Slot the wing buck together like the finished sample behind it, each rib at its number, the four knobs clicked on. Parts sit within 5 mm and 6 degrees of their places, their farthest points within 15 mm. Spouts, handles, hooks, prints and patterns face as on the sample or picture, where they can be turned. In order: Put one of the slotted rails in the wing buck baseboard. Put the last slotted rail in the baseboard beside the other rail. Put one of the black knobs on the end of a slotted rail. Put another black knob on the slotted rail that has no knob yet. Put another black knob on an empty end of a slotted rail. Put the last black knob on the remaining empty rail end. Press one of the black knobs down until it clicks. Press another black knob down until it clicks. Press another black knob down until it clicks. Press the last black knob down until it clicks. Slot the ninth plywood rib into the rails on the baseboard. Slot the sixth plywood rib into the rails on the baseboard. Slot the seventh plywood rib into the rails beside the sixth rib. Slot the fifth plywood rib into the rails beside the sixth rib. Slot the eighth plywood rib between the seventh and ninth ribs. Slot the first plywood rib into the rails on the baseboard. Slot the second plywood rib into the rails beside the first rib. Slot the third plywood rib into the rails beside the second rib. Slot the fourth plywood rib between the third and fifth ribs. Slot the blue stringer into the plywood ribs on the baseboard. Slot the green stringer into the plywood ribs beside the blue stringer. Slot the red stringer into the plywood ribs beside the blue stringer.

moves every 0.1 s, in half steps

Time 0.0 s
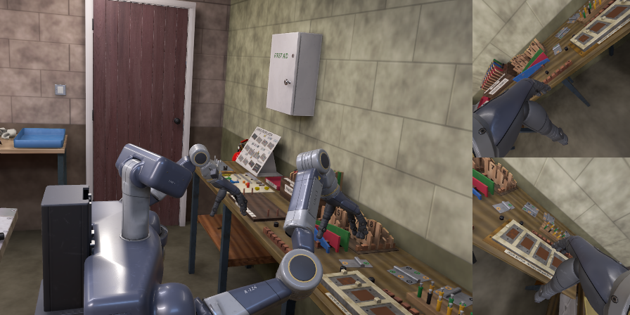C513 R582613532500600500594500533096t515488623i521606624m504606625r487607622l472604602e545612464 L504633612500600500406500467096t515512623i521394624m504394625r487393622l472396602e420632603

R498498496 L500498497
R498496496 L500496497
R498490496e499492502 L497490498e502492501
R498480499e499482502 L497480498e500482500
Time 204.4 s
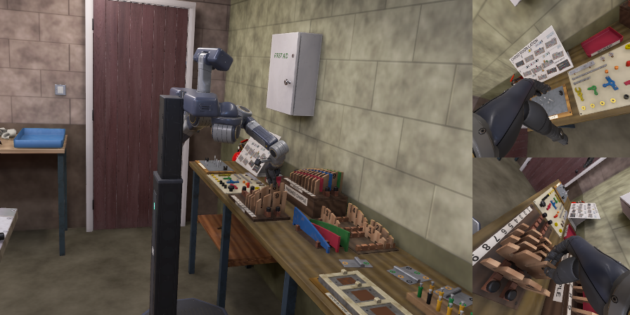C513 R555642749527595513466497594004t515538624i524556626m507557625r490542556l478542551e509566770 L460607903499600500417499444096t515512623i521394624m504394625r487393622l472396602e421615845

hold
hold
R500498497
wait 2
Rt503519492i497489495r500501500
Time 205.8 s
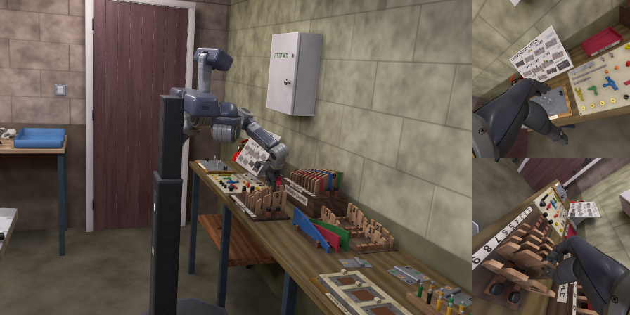C513 R555646749525596514468495594004t515537624i523556625m507556625r490543556l478542551e511568770 L460607903499600500417499444096t515512623i521394624m504394625r487393622l472396602e421615845

R500518497
R498518496
R498518496
R500514497
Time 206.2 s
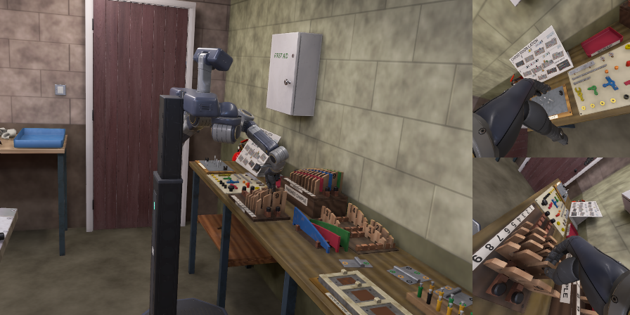C513 R555649749525596514467495594004t515538624i523556625m507556625r490543556l478542551e512570770 L460607903499600500417499444096t515512623i521394624m504394625r487393622l472396602e421615845

R500512497
hold
hold
hold
hold
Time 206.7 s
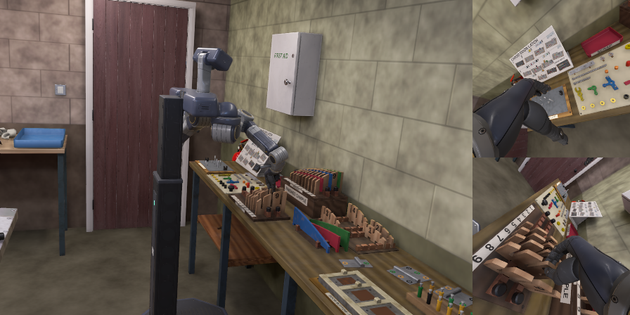C513 R555649749525596514467495594003t514537624i523555625m506556625r490543556l478542551e512571770 L460607903499600500417499444096t515512623i521394624m504394625r487393622l472396602e421615845

R500500497e501492498
R500490497
R500482497
R498474499
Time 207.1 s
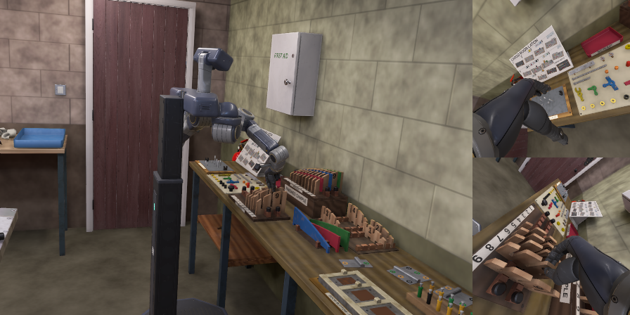C513 R555648749525596514467495594004t515537624i523556625m507556625r490543556l478542551e512569770 L460607903499600500417499444096t515512623i521394624m504394625r487393622l472396602e421615845

R497474498501500498500i499490497
R497478498
R498486496
hold
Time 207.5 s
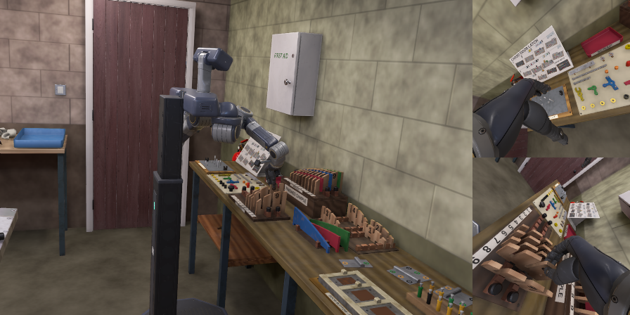C513 R554643749525596514467495594004t515537624i524556626m507556625r490543556l478542551e510567770 L460607903499600500417499444096t515512623i521394624m504394625r487393622l472396602e421615845

hold
hold
hold
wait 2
R501500498500500503500
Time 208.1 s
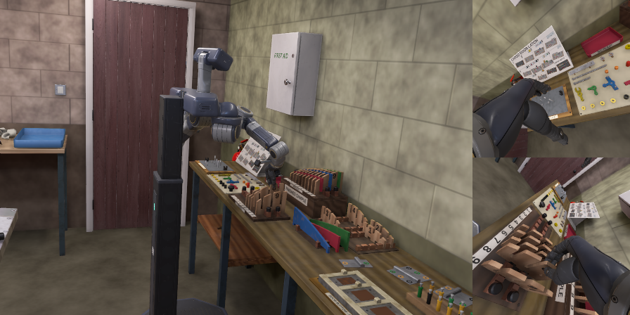C513 R555643749525596514467495594004t515537624i524556626m507556625r490543556l478542551e510567770 L460607903499600500417499444096t515512623i521394624m504394625r487393622l472396602e421615845

R501502498502498504500
R501508498504498505500
R500512497
R500514497
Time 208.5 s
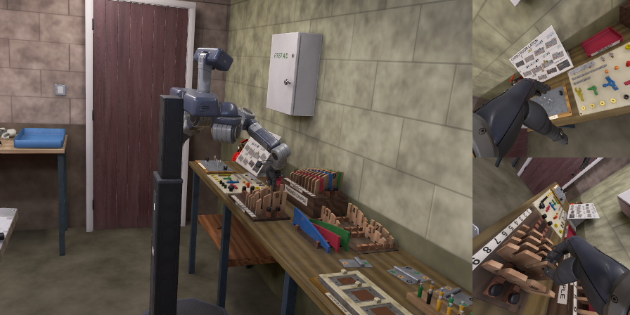C513 R555645749522596516466493594004t515537624i524556626m507556625r490543556l478542551e513568770 L460607903499600500417499444096t515512623i521394624m504394625r487393622l472396602e421615845

R500516497e506502499
R498518496
R498518496
R500518497
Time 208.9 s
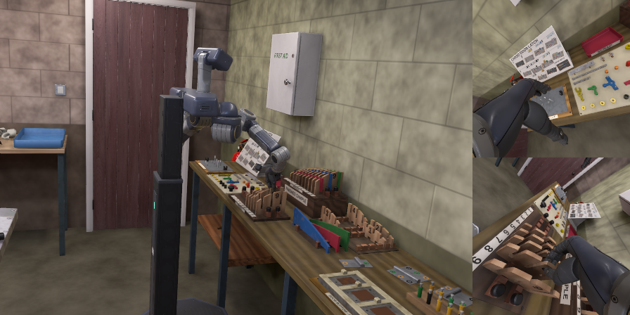C513 R555648749522596516466492594004t515537624i524556626m507556625r490543556l478542551e514570769 L460607903499600500417499444096t515512623i521394624m504394625r487393622l472396602e421615845

R500516497
Rt504519493m499490495
hold
hold
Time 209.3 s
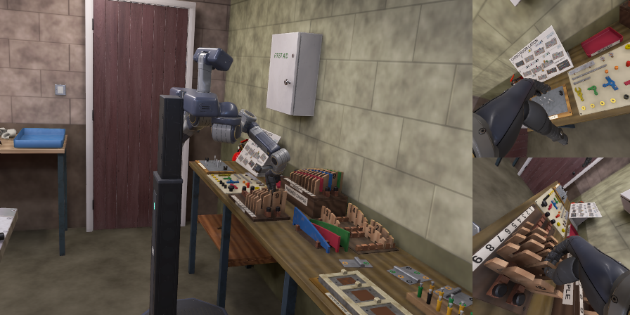C513 R555650749522596516466492594004t515537624i524556626m507556625r490543556l478542551e515571769 L460607903499600500417499444096t515512623i521394624m504394625r487393622l472396602e421615845

hold
hold
R500506497
R500510497t503515495i498492497m499493497
Rt501505499i499497499m500498499
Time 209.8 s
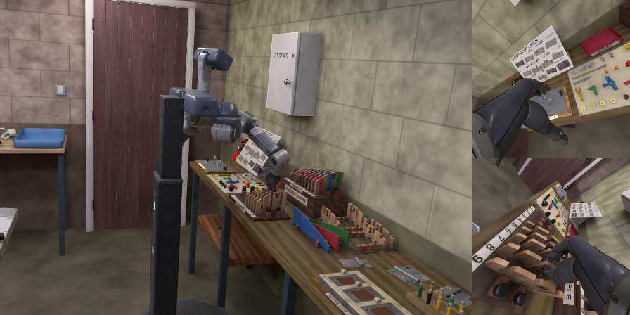C513 R555651749522596516466492594004t515537624i524556626m506556625r490543556l478542551e515572769 L460607903499600500417499444096t515512623i521394624m504394625r487393622l472396602e421615845

Rt500499500i500501500m500501500
Rt500498500i500502500m500502500
Rt500497500i500503500m500503500
Rt500496500i500504500m500504500
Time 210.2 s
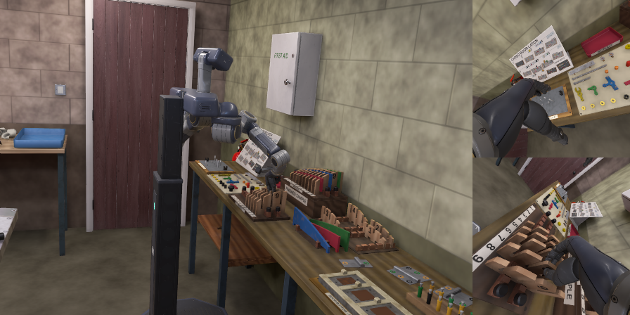C513 R555652749522596516466493594010t515534624i524558626m506559625r490543556l478542551e515572769 L460607903499600500417499444096t515512623i521394624m504394625r487393622l472396602e421615845

Rt500496500i500506500m500504500r500498504l500499504
Rt500498500i500504500m500503500r500499503l500499503
Rr500498507l501498506
Rr500500504l500500503
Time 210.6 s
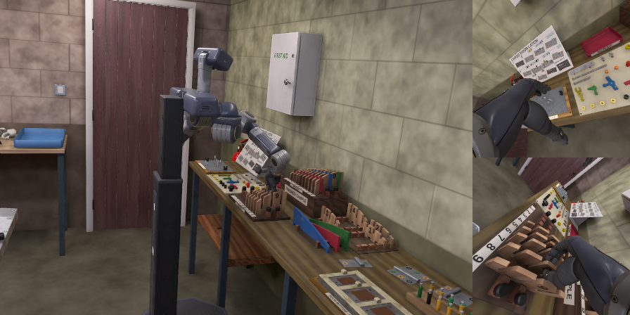C513 R555652749522596516466493594017t515531624i524563626m506562625r490541561l478540556e515572769 L460607903499600500417499444096t515512623i521394624m504394625r487393622l472396602e421615845

Rr500500504l500500503
Rr500500502l500500502
Rr500500502
hold
Rr500499501l501500501
R498496499r500499501
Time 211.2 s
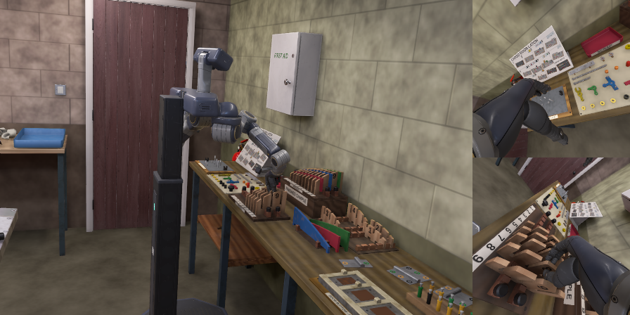C513 R555651749522596516466493594017t515531624i524563626m506562625r490541565l478540559e515572769 L460607903499600500417499444096t515512623i521394624m504394625r487393622l472396602e421615845

R498482499
R498464496r500500501l500499501
R498450496e490468500
R500446497e486464502
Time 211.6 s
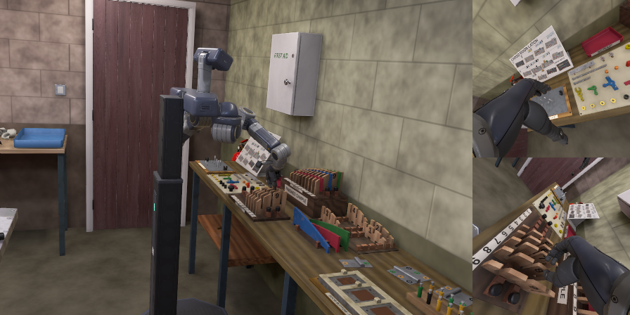C513 R555643749522596516466493594017t515531624i524563626m506562625r490540566l478539560e513568770 L460607903499600500417499444096t515512623i521394624m504394625r487393622l472396602e421615845

R498456499e488474499
R498472496e493482500
R500486497
hold
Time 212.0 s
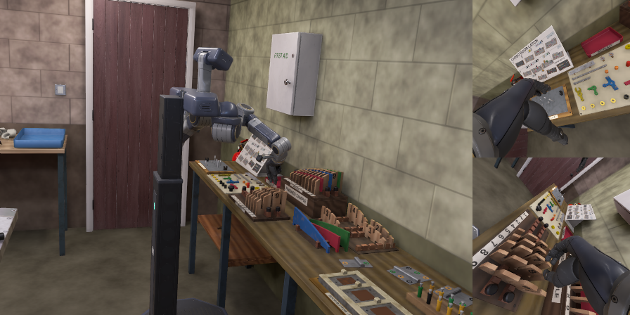C513 R555638749522596516467493594017t515531624i524563626m506562625r490540566l478539560e512563770 L460607903499600500417499444096t515512623i521394624m504394625r487393622l472396602e421615845

hold
hold
B500500503
B499499511
B498499523
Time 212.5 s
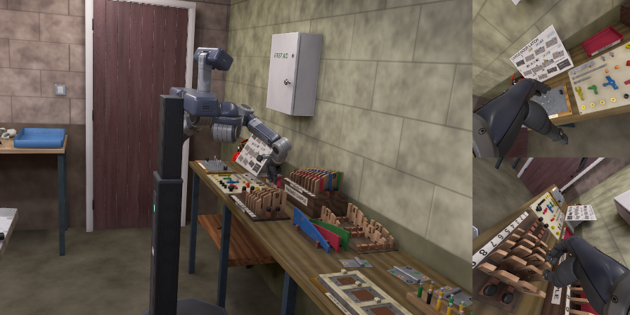C513 R555638750522596516465493593017t515531624i524563626m506562625r490540566l478539560e511563770 L458607902499600500418499443096t515512623i521394624m504394625r487393622l472396602e419615845

B498498536
B498498547
B497497556
B496497563
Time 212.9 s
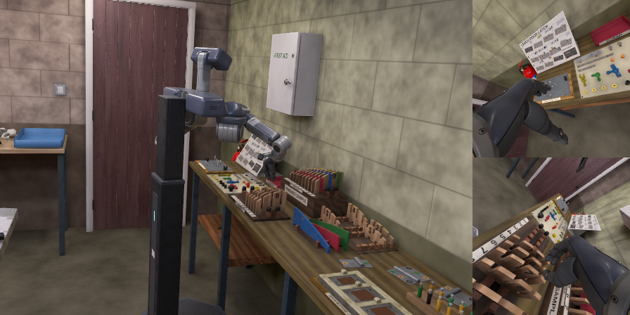C513 R552638762520596519453493588017t515531624i524563626m506562625r490540566l478539560e506563776 L435607900499600500427499432096t515512623i521394624m504394625r487393622l472396602e405615837

B495497570
B495497574
B496496576
B496496575
